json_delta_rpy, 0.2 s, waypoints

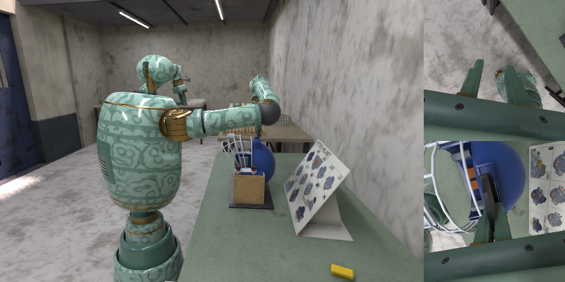R 513 -233 1083, 1 0 -100, 71 -71 1, 4. L 466 356 1169, 25 -3 -97, -12 -99 0, 33. Base. Camera -361 -979 1327, 60 76 -26, 78 -62 -2

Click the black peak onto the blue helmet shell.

{"right": {"position": {"x": -1.3, "y": 7.0, "z": -17.3}, "rotation": {"roll": 0.3, "pitch": 0.1, "yaw": -0.2}, "grip": 0.00}, "left": {"position": {"x": 0.1, "y": -0.6, "z": 0.2}}, "base": {"forward": -0.2, "left": 0.0, "turn_left": 0.0}}
